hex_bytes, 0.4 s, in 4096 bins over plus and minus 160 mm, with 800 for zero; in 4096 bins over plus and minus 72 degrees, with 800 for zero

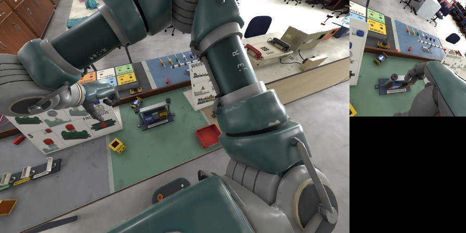R -231 324 240, 0 100 0, 23 0 97, 68, tips 15 4 125, 24 86 126, 6 89 125, -10 40 66, -21 39 60. Base. Head -24 57. Camera 657, 0 84 54, 100 0 0

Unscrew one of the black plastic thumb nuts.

81AA9E9EB802803C7281B7FF8528028027BA8008067A1800800800800800800800800800800800800
